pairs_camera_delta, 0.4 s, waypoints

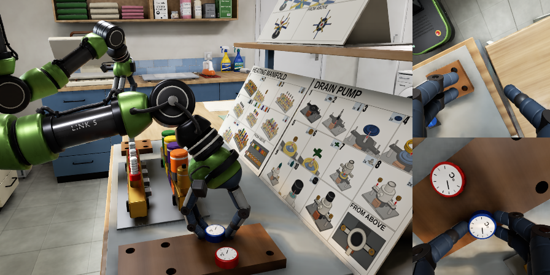R 17 163 587, 2 95 30, -97 -5 24, 32, tips 0 -25 146, 12 24 147, -12 24 147. L -281 -131 1164, 2 95 30, 28 -29 91, 60, tips 0 39 145, 12 -38 147, -12 -38 147. Base. Camera 377, -2 -95 -30

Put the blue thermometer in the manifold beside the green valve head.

R: position x=+0 y=-12 z=-3 rotation rx=+0.0 ry=+0.0 rz=+0.2 grip=-17 thumb thumb_x=+0 thumb_y=+14 thumb_z=-5 index index_x=+0 index_y=-10 index_z=-2 middle middle_x=+0 middle_y=-10 middle_z=-3 | L: position x=+0 y=+0 z=+0 grip=+1 thumb thumb_x=+0 thumb_y=+0 thumb_z=+0 index index_x=+0 index_y=+0 index_z=+0 middle middle_x=+0 middle_y=+0 middle_z=+0 | base forward=+0 left=+0 turn_left=+0.0
